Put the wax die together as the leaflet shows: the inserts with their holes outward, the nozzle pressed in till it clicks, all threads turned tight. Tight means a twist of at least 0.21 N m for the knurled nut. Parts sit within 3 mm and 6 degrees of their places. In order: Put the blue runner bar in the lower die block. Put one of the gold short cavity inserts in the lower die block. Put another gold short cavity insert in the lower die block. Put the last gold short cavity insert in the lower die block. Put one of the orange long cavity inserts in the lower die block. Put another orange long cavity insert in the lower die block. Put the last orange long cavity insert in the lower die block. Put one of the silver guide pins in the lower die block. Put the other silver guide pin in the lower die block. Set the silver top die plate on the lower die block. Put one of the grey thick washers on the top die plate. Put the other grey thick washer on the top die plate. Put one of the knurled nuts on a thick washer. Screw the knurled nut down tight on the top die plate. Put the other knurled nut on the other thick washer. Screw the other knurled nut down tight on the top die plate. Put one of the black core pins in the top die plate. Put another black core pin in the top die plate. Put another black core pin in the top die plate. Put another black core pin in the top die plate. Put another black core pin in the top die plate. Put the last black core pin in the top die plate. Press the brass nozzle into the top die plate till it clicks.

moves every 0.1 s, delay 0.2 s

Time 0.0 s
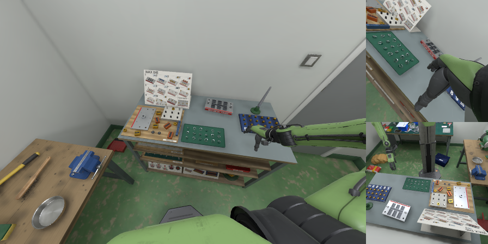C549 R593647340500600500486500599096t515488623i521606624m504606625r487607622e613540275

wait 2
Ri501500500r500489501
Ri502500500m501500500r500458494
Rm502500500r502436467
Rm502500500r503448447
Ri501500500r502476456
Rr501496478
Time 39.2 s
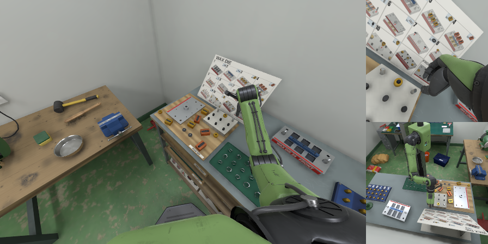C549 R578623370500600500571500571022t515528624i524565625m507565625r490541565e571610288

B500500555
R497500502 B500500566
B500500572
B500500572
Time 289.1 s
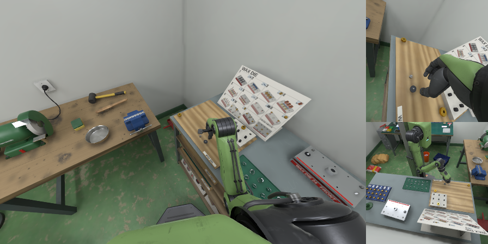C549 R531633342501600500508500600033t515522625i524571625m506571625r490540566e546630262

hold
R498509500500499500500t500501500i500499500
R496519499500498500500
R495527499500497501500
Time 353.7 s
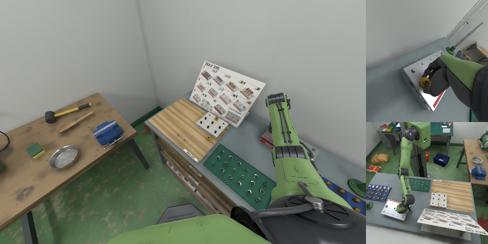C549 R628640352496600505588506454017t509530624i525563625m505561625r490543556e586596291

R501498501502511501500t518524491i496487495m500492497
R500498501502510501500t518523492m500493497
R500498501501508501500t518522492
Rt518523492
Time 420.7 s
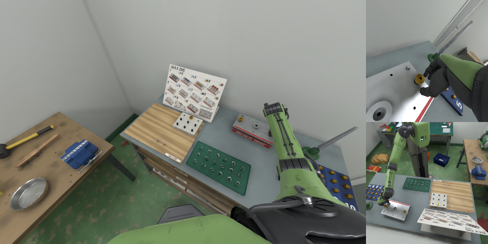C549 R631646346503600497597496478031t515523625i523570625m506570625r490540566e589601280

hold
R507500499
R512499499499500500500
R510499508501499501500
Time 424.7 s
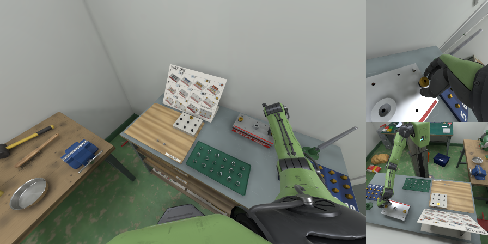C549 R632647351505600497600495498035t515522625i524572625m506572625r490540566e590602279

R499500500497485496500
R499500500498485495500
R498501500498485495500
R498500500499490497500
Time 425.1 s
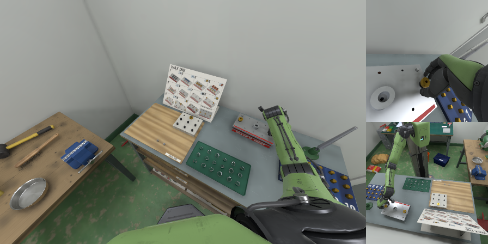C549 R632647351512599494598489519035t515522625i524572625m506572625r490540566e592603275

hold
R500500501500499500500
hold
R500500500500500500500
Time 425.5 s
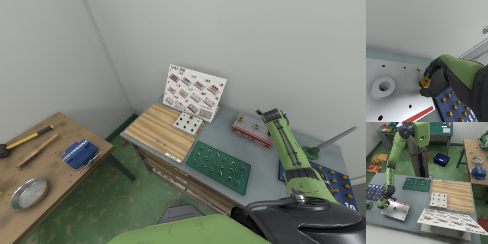C549 R632647351515599495595487528035t515522625i524572625m506572625r490540566e593603272

Rt500506500i500496500m500495500
Ri500489500m500489500
Rt500506500
Rt500506500i500495500m500494500
Rt500502499m500498499
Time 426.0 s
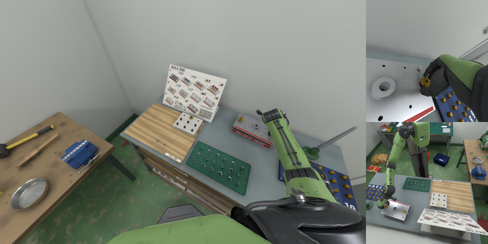C549 R632647351515599495595487528024t515527625i524566626m506566626r490540566e593603272

Rt502516495i499492497m499493496r500500499
Rt503529489i498485495m499486493r500500497
Rt504537484i497480493m499481491
R499499500500501500500i497480493r500500497
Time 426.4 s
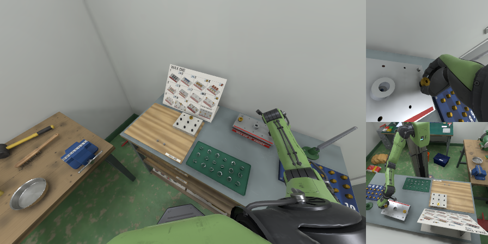C549 R632647351515599494595487528019t515529624i524564625m506563625r490540564e592603272

R500499500501505502500r500500497
R500499501502509503500t505535484i496480492
R500499500502512504500r500500497
R500499500502512504500t506534485i496482493m499483492r500501497
R500499499502512504500t507532487i497483494m499484493
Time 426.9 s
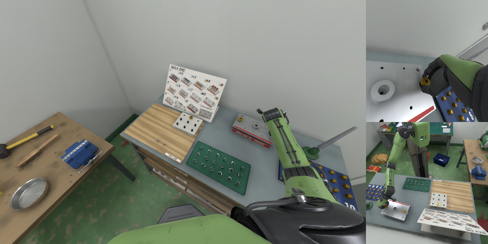C549 R632647351512599495597489520018t513530624i524563625m506563625r490540561e591603275

R500499499502512503500t508531487i498484494r500501498
R500499499502513503500t508530488i498485495m499485494r500501498
R500499499502513503500t508528489m499486494
R500499499502512503500i497486495m499487494r499501499
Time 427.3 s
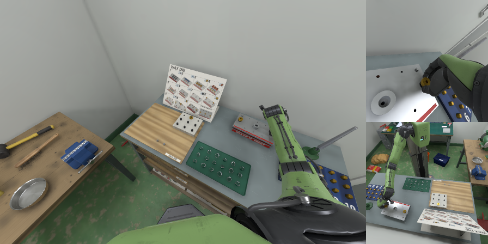C549 R632647351506600496600494502018t512529624i524563625m506563625r490541558e590602279

R500499500502510503500t508527490i497487495m499487495r499501499
R500499500502510503500t508526490m499488495
R500499500502510503500
R499499500502510502500t508528489
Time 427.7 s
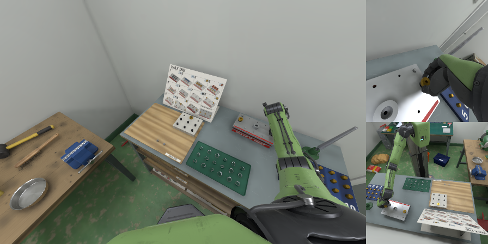C549 R632647351502600499599498487019t513529624i524563625m506562625r489543556e588600282

R499499500502510502500t508530488i497485495m500487495
R499499500502510502500t508532487i497484495
R500499500502510502500t508533486i497484494m500486494
R500499500501510502500
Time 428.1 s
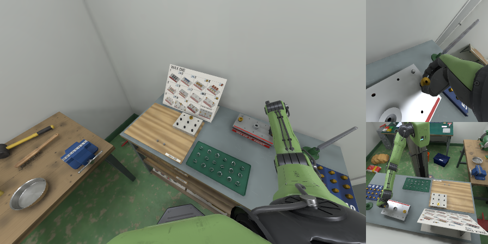C549 R632647351499600501596501473019t513529624i524563625m506562625r489543556e587599285

R500499500501509502500t509532487m499487495
R500499500501509502500t509531487i497485495
R499499500502510502500
R499499500502510502500
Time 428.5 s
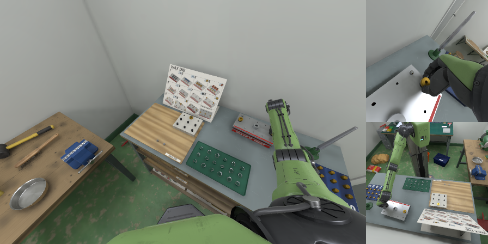C549 R632647351497600503592504461018t513528624i524562625m506562624r489543556e586597288

R499499500502510502500t509530488i498486495m500489496
R500499500502510502500
R500499500502511502500t509529489
R500499500502511502500
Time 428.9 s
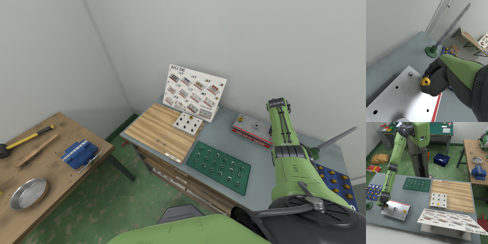C549 R632647351496600506586506450019t513528624i524563625m506562624r489543556e585595291

R500499500502510502500
hold
R499499501501503501500t511528489i497488496m499490496
hold
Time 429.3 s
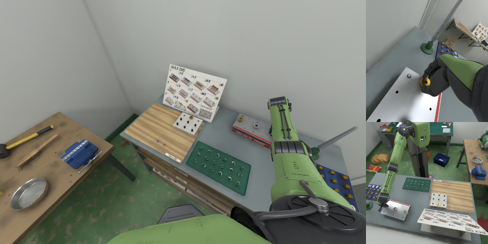C549 R632647350495600509578509439019t512528624i524562625m506562624r489543556e585593293

hold
Rt509522493i498491497m500493497
Rt503507498i499497499m500497499
Rt500499500i500501500m500501500
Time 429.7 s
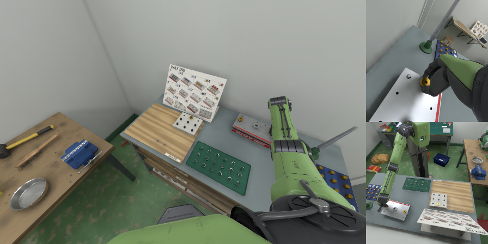C549 R632647351495599509578509438019t513528624i524562625m506562624r489543556e585593293

Rt500498500i500502500m500502500
Rt500497500i500503500m500503500
Rt500496500i500504500m500504500
Rt502494499i500508500m500509500r500498504
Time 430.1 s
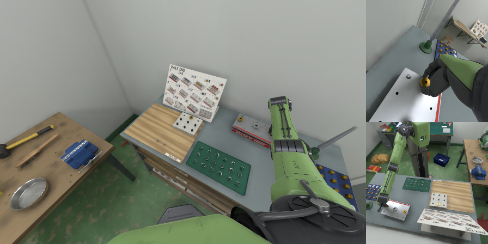C549 R632647351495599509578510438023t512526625i524565625m506564625r489543556e585593294

Rt502496500i500506500m500507501r500499505
Rt502499500m500504501r501499505
Rr501499506
Rt501501500
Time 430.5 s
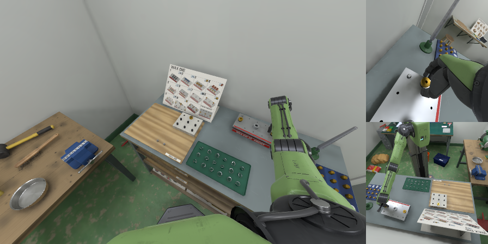C549 R632647351495599509577510438036t514520624i524572625m506572625r489541560e585593294

Rr500499504
hold
hold
R500499500499495499500r500500501
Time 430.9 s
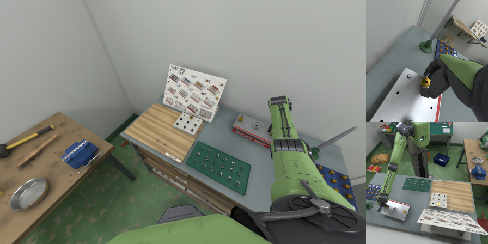C549 R632647351495599509577510438035t515521624i524572625m506572626r490540565e585593294

R500499500498489499500
R500500500498486498500
R500500500498486498500
R500500500497484498500
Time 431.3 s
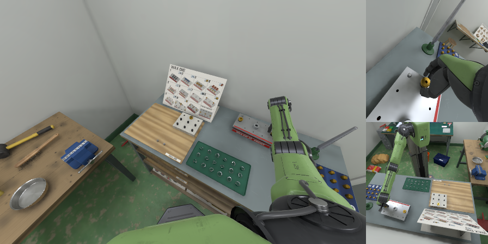C549 R632647351495600507585508447035t515521624i524572625m506572626r490540566e585595291

R500499501497482497500
R499500501497482497500
R499500500497483497500
R499500500497483496500
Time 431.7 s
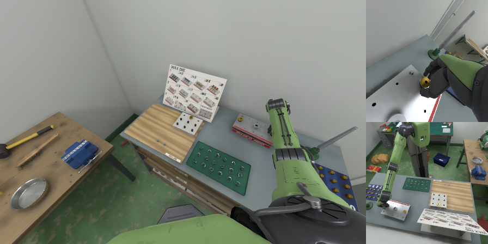C549 R632647351498600502595502469035t515521624i524572625m506572626r490540566e587598286

R499500501497483496500
R499500501497483496500
R499500501497483496500
R499500501497482495500
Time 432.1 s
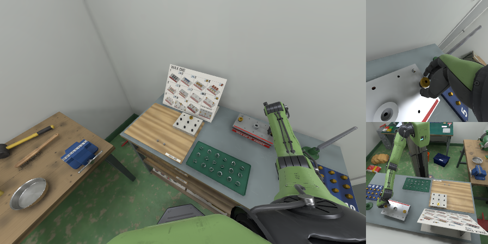C549 R632647351503600497600496492035t515521624i524572625m506572626r490540566e589601281

R498500501497481495500
R498500500497481494500
R498500500497483495500
R499500500498490497500
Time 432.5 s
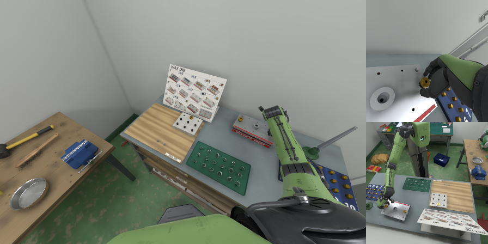C549 R632647351512599495598489519035t515521624i524572625m506572626r490540566e592603274

R499500501500496499500
hold
hold
Rt500504500i500497500m500495500
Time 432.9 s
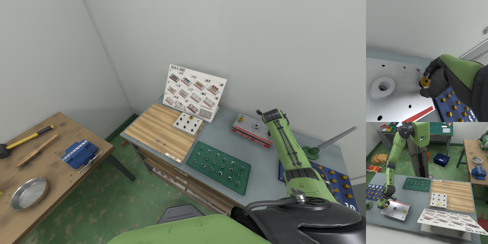C549 R632647351516599495595487528035t515521624i524572625m506572626r490540566e593603272

Rt500512500i500489500m500489500
R500500500t500509500i500491500m500495499
Rt501509498i499496499m500495498r500500499
Rt502521493i498492497m500490495r500500497
Rt504533486i497485495m499484493
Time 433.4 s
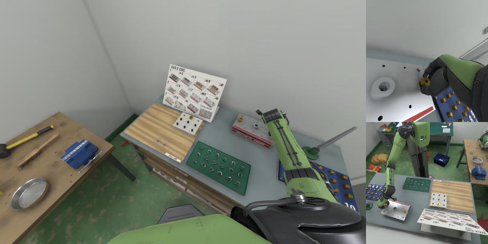C549 R632647351515599495595487528022t515528625i525565626m506565625r490540566e593603272

R500499500500501500500t505534485i498483495m499483493r500500497
R501499500501505502500t505534485i498482494m499483493r500500497
R501499500501509503500
R501499500502512504500i497483494r500500497
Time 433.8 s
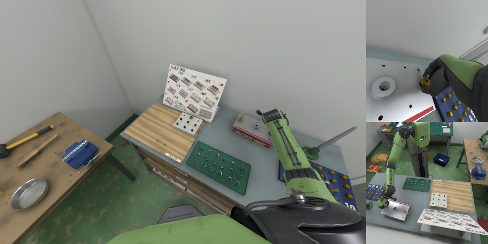C549 R632647351515599495595487527019t514530624i524565625m505564625r490540563e592603273

R501499500502513504500t507535484r500500497
R501499499502513504500
R501499499502512503500r500501497
R501499499502512503500
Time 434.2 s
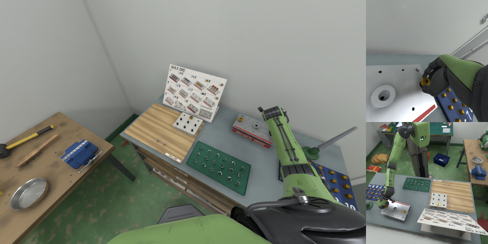C549 R632647351509600495599492511018t511530624i525563625m505563625r490540559e590602277

R501499499502513503500
R500499498502512503500t512534485i497487495m500484493r500501499
R500499498502511503500t513533486m500485494r500502499
R500499498502511503500t514531487i497489496
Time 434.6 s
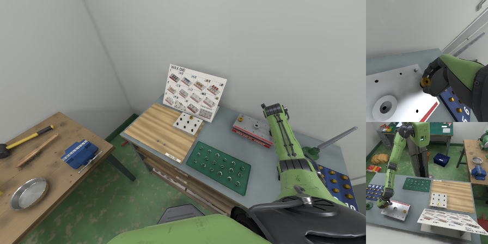C549 R632647351504600498600496494017t508530624i525562624m505563625r490541557e589601280

R500499499502511503500t514531487m500486494
R500499499502511503500t514530487
R500499499502511502500t514530488m499487495
R500499499502511502500t515530488
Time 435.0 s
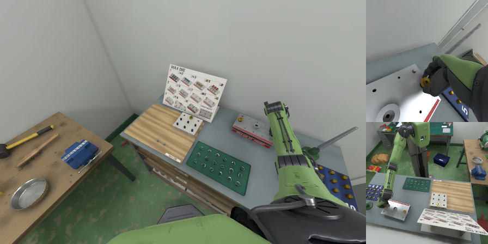C549 R632647351501600500598499480018t509530624i525562624m506564625r490543556e588600284

R500499499501510502500t515531487
R500499500501509502500t515532487
R501499501502509502500t515532486i496487495
R501499501502510502500
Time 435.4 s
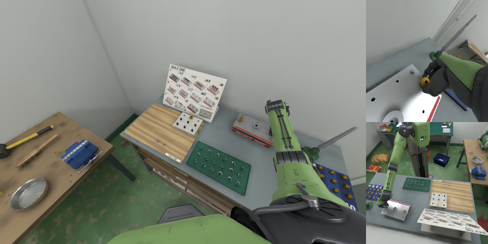C549 R632647351498600502594502467017t511530624i525563625m505561624r490543556e587598287

R501498500502510502500
R501498500502511502500t516533485i497485495
R501499500502511502500t516535484i497484494
R501499500502511502500t517536483m500488495
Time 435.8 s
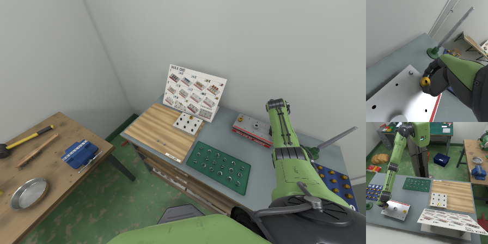C549 R632647351497600505590505456018t510529624i524564625m505561624r490543556e586597289

R501499500502511502500i496484494
R501499499502511502500t513534484
R501499499501510501500
R501500498501507501500t510536483i496483494m501486494
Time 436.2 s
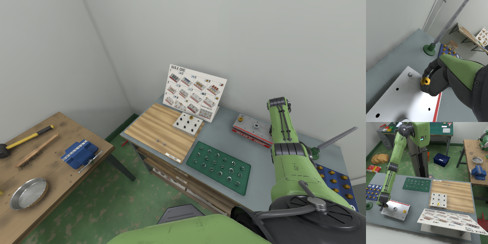C549 R632647351495600508582508444018t516530624i525563624m504562625r490543556e585594293

Rm501485494
hold
hold
R500500499500500500500t510535483
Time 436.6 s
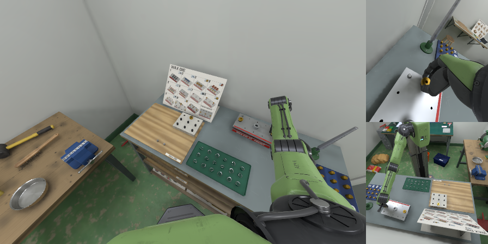C549 R633647351495599509578509438018t516530624i525563625m505563625r490543556e585593294

hold
hold
hold
Rt506522492i497490496m500491496
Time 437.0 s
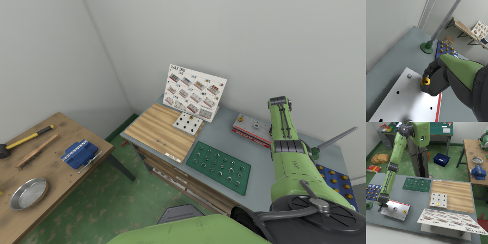C549 R632647351496599509579509439018t516530624i525563625m505563625r490543556e585593293

Rt501504499i499498499m500498499
Rt500499500i500501500m500501500
Rt501498500i500503500m500503500
Rt501498499i500504500m500504500
Rt501495499i500506500m500507500r500499502
Rt500494500i499506501r500499505
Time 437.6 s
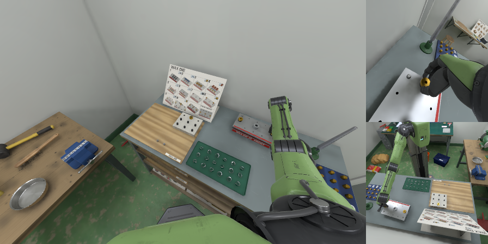C549 R632647351495599509578509438025t516525624i525566625m505566625r490543556e585593294

Rt499496501m501504501r500497506
Rt499499501r500498507
Rm501501500r500499505
Rr500500504
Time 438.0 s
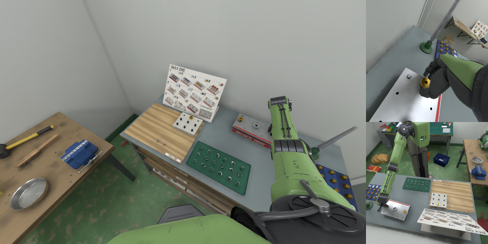C549 R632647351495599509578509438036t515520625i524572626m506571625r490540562e585593294

hold
hold
R500499500499496500500
R500499500498491499500
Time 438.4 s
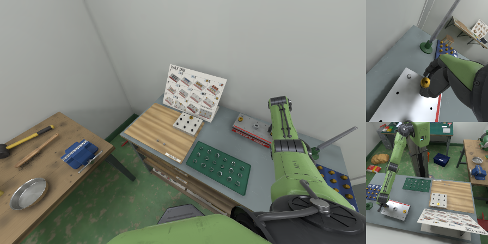C549 R632647351495599509578510438035t515521625i524572626m506572625r490540566e585593294

R500500500498487498500
R500500500498486498500
R500500500498485498500
R499500501497484497500
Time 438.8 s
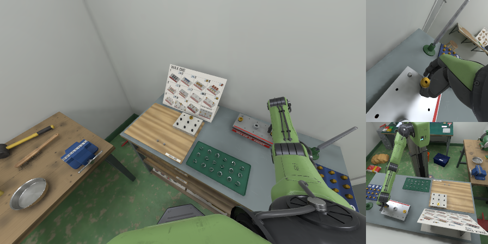C549 R632647351496600506587506451035t515521625i524572626m506572625r490540566e586596290

R499500500497483497500
R499499500497483497500
R500500501497483497500
R499500501497483497500
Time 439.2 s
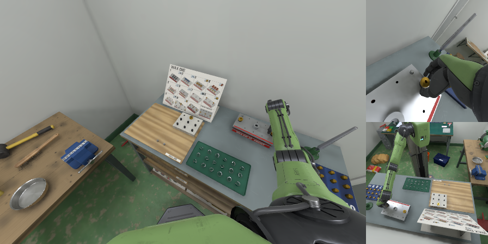C549 R632647351499600501596501473035t515521625i524572626m506572625r490540566e588599285

R499500501497483496500
R498500500497483496500
R499500500497483495500
R499500501497484496500
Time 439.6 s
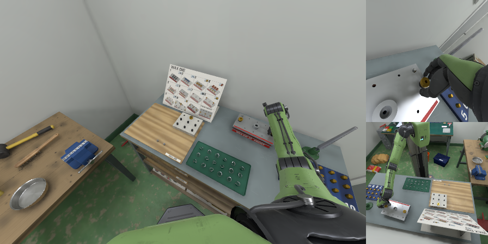C549 R632647351505600497600495497035t515521625i524572626m506572625r490540566e590601280

R499500501498489497500
hold
hold
Rt500505500i500495500m500496501
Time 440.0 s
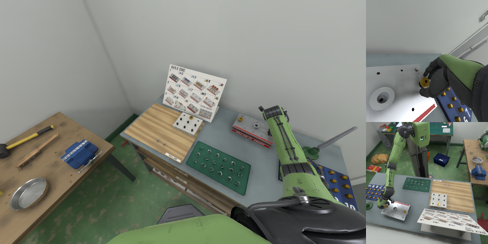C549 R632647351510599495599491513035t515521625i524572626m506572625r490540566e591603276

Rt500512500i500489500m500489501
Rt500511498i499495499m500496499r500500499
Rt500503500i500497500m500497500r500500501
Rt500507498i499495498m500496498r499500500
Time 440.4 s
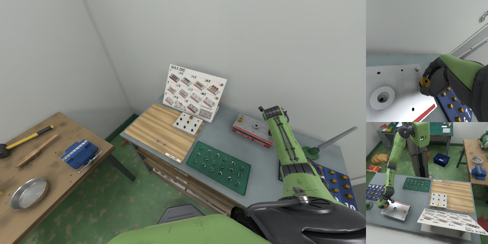C549 R632647351510599495599491513022t515528625i524566626m506565626r490540566e591603276

Rt502520494i499487497m499488496r500500498
Rt504533486i497481493m499482492r500500497
Rt504537483i497479493m499482492
R500499500500501500500r500500497
R500499500501506502500r500500497
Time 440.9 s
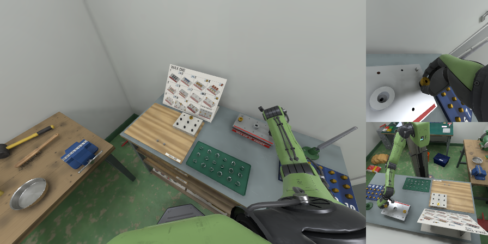C549 R632647351509599495599491512018t515530624i524565625m506562625r490540563e591603276

R501499500502511503500
R501499500503513503500t505534485m499485493r500500497
R501499500503513503500t506532487i497483494m499486494
R501500499502512503500t507529489i497485495m500487495r500501497
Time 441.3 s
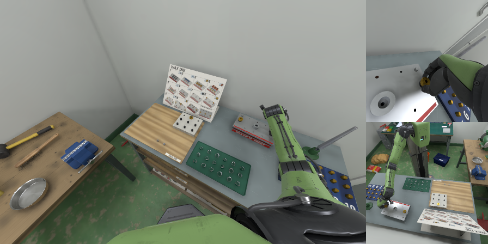C549 R632647351506600496600494500018t513530624i525564625m506562625r490540560e590602279

R500499499502511503500t507526490i497487495m501489495
R500499499502510502500t508523492i497489496m500490496r500501498
R500500499502510502500t508521493i497490497m499491496r500501498
R500499499501510503500t510520493i498491497r500501499
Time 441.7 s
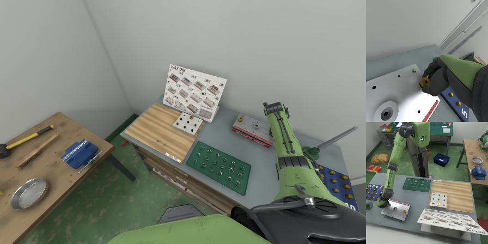C549 R632647351502600499599498484018t511529624i524563625m507562625r490541557e588600282

R500499500501510503500t510523492i498490497r500502499
R500499500502510502500t511525491i498488496m500489496
R500499500502510502500t512530488i497486495m500487494
R500499500502510502500t513532487m500486494
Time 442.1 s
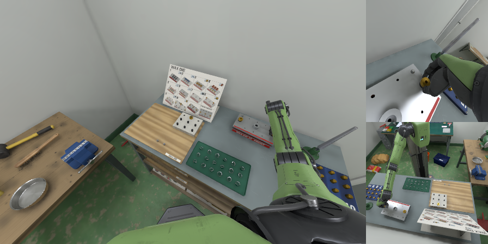C549 R632647351499600501596502471018t510529624i525562625m506562625r490543556e587599285

R500499500502509502500t514531487
R500499500502509501500t515531488
R500499500502510502500
R500499500501511502500t517529488m498487494
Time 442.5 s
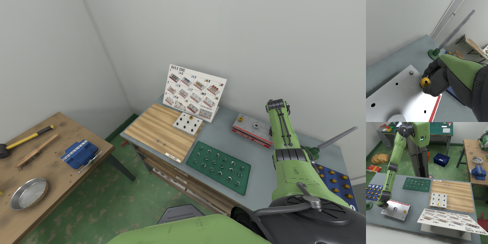C549 R632647351497600504592504460017t508530624i525562625m507562625r490544556e587597288

R500499500501511502500t518528489i497488496m498488495
R500499500502511502500t519526490i497489496m499490496
R500498500502511501500t519525491m500492497
R500498501502511501500t519524491m500493497
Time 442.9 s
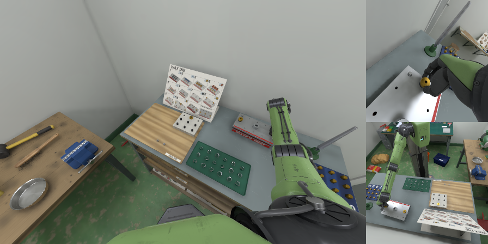C549 R632647350496600506585507448016t508530624i525562625m505560624r490544556e586595291

R501499501502510502500t518523492
R501498501501507501500i496487496m500494498
Rt518523492
Rt518524491i497486495
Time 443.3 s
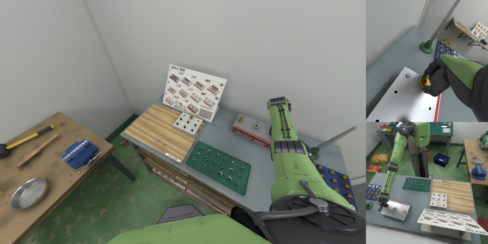C549 R632647350495600508578509438015t509530624i524563625m505558623r490544556e585594294

hold
Rt517523492m500497499
hold
R500501501500500500500
hold
R501500501
hold
